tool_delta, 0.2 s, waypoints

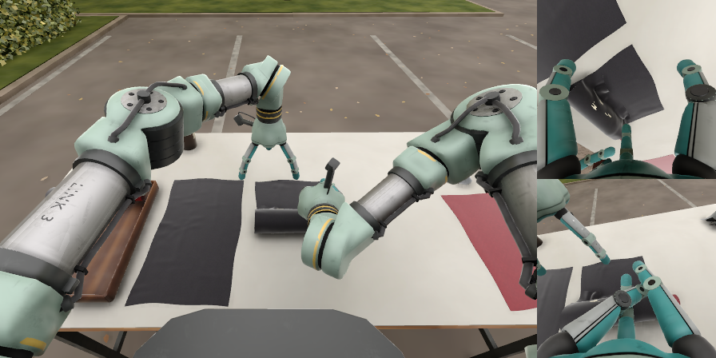R 114 435 411, 9 40 91, 78 54 -31, 30, tips 0 34 129, 13 12 156, -15 8 156. L 1 467 520, 0 100 0, 0 0 100, 142, tips 0 82 146, 71 -41 147, -71 -41 146. Base. Head 0 45. Camera 1396, 0 71 70, 100 0 0

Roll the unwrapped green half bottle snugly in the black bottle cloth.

R474484504514508490501i501500500m500500500 L484504507500500500500t500500500i500500500m500500500 B500500500 E500500
